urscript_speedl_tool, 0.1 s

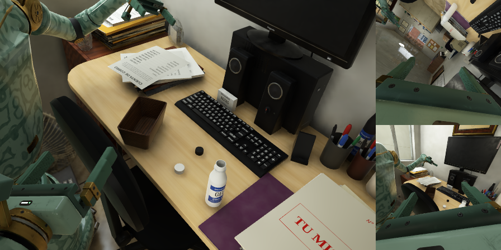R -151 378 315, 22 7 97, 92 -34 -18, 110. L -69 421 944, 51 13 -85, 74 44 51, 110. Camera 769, 4 68 73, 100 -6 0

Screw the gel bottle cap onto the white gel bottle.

speedl(in_tool([-0.004, 0.003, 0.002, 0.00, 0.00, 0.00]), a=5) # right
rq_move(0) # right
speedl(in_tool([0.002, 0.006, 0.002, 0.00, 0.00, 0.00]), a=5) # left
rq_move(0) # left
